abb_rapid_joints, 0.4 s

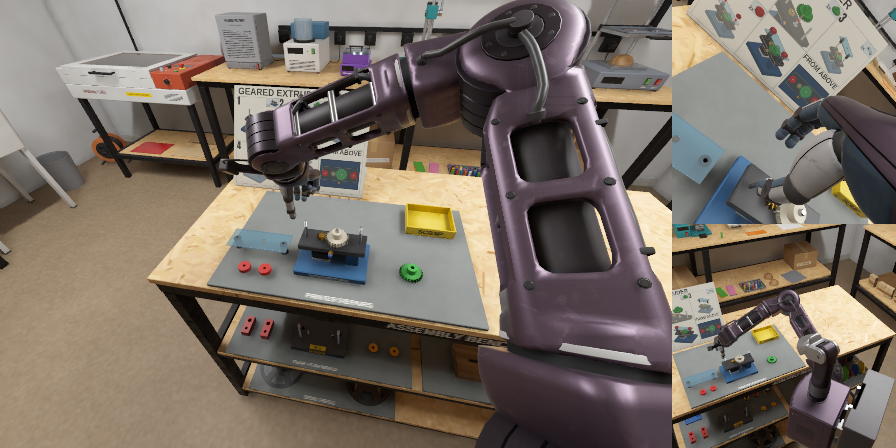R joints 128 27 -130 103 81 -71 106, 550 -134 164, 1 0 -100, 83 -55 1, 43, tips 13 12 105, 20 68 105, 5 68 106, -8 34 55, -18 33 50. Torso joints 604. Base. Head -24 42. Camera 128 -35 492, 68 -30 -67, -40 -92 0
MoveAbsJ [127.6,27.0,-129.8,102.9,80.7,-71.4,106.0], vmax, fine, tool0;
g_MoveTo 43.4;
Set_thumb [12.7,11.7,104.7];
Set_index [20.0,67.8,105.4];
Set_middle [5.1,67.8,105.5];
Set_ring [-8.4,33.7,55.2];
Set_little [-18.0,33.1,50.0];
Set_torso [604.1];
Set_base [0.0,0.0,0.0];
Set_head [-23.7,41.7];

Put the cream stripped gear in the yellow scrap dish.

MoveAbsJ [133.0,39.5,-133.8,116.1,75.8,-72.5,106.5], vmax, fine, tool0;
g_MoveTo 44.2;
Set_thumb [12.8,11.1,104.7];
Set_index [20.1,68.1,105.4];
Set_middle [5.1,68.0,105.5];
Set_ring [-8.5,33.7,55.3];
Set_little [-17.9,33.1,50.1];
Set_base [-0.1,0.0,0.0];
Set_head [-23.5,41.8];
